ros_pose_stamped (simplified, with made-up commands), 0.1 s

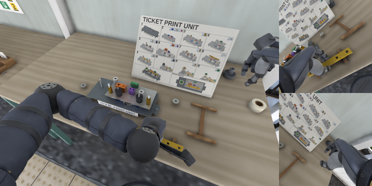R 470 -370 1052, 0 0 -100, 98 -18 0, 19, tips 15 23 125, 15 71 126, 6 43 74, -10 41 66, -21 39 60. L 331 -70 877, 0 0 -100, -93 38 0, 17, tips 15 -30 124, 23 -62 126, 6 -62 125, -10 -41 60, -21 -40 54. Base. Head 0 50. Camera 139 -11 1374, 64 1 -77, 0 -100 -1
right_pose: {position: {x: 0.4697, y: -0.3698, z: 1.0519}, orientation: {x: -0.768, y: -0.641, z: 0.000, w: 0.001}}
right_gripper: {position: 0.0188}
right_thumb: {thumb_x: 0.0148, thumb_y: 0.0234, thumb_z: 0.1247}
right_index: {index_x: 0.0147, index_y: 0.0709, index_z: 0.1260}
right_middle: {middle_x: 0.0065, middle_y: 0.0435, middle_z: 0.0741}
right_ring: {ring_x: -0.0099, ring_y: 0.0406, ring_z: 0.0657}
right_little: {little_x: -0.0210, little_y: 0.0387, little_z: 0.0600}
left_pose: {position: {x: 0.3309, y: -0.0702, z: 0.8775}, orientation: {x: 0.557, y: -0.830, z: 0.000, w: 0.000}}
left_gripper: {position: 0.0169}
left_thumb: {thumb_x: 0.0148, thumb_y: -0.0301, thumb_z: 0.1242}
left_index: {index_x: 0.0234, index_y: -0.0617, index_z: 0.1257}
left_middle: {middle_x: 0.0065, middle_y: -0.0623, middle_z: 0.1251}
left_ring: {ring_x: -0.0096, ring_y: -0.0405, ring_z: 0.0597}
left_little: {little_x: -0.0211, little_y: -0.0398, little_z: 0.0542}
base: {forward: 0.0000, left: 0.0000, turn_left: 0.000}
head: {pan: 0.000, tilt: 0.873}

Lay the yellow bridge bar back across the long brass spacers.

right_pose: {position: {x: 0.4694, y: -0.3699, z: 1.0518}, orientation: {x: -0.767, y: -0.641, z: 0.000, w: 0.001}}
right_gripper: {position: 0.0184}
right_thumb: {thumb_x: 0.0155, thumb_y: 0.0229, thumb_z: 0.1247}
right_index: {index_x: 0.0146, index_y: 0.0705, index_z: 0.1259}
right_middle: {middle_x: 0.0064, middle_y: 0.0437, middle_z: 0.0745}
right_ring: {ring_x: -0.0100, ring_y: 0.0415, ring_z: 0.0654}
right_little: {little_x: -0.0208, little_y: 0.0386, little_z: 0.0600}
left_pose: {position: {x: 0.3402, y: -0.0643, z: 0.9122}, orientation: {x: 0.557, y: -0.830, z: 0.000, w: 0.000}}
left_gripper: {position: 0.0025}
left_thumb: {thumb_x: 0.0171, thumb_y: -0.0477, thumb_z: 0.1194}
left_index: {index_x: 0.0219, index_y: -0.0517, index_z: 0.1226}
left_middle: {middle_x: 0.0060, middle_y: -0.0545, middle_z: 0.1221}
left_ring: {ring_x: -0.0096, ring_y: -0.0415, ring_z: 0.0567}
left_little: {little_x: -0.0212, little_y: -0.0408, little_z: 0.0522}
